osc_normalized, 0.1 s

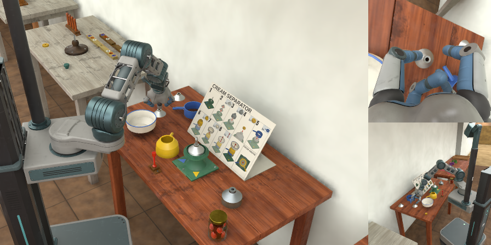R 471 409 67, 8 51 -86, 99 -15 0, 49, tips 0 -35 157, 52 0 157, 0 33 158, 23 0 98. Base. Camera 197 -1358 1216, 18 80 -58, 98 -22 0

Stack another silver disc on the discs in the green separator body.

[0.002, 0.006, -0.019, 0.000, 0.000, 0.000, 0.39, 0.000, 0.000, 0.000, 0.000, 0.000, 0.000, 0.000, 0.000, 0.000, 0.000, 0.000, 0.000, 0.000, 0.000, 0.000]
